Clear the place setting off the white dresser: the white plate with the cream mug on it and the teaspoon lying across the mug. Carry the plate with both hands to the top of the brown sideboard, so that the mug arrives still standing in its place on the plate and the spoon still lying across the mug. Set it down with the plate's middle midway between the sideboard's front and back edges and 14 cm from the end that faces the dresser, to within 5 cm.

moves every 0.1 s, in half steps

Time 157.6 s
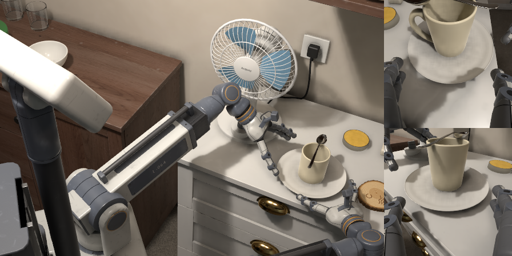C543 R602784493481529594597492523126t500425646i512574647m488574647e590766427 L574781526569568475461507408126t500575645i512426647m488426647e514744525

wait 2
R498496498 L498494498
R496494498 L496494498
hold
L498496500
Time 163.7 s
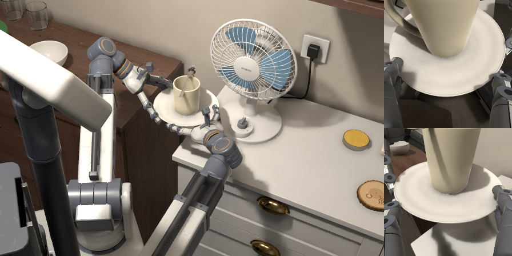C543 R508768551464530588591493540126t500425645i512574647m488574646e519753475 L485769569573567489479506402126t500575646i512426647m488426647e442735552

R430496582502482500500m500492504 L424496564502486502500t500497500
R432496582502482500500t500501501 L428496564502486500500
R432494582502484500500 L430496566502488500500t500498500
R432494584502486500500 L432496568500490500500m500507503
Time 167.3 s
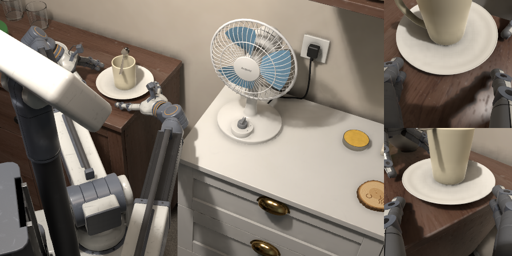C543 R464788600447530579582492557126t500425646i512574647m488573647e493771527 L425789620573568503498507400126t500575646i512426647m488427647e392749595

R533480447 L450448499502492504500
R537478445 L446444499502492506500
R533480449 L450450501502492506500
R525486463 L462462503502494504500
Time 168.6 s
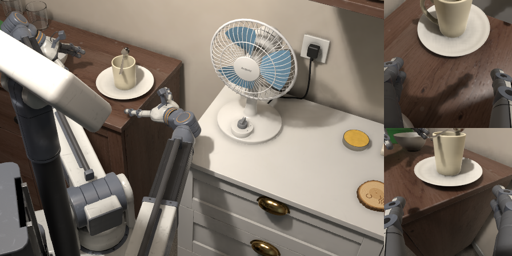C543 R473784588447530579582493557126t500425646i512574647m488574647e501766514 L412777620570571509505509400126t500575646i512426647m488426647e381737593

hold
R502498498
hold
hold
R500496498 L500498498
done
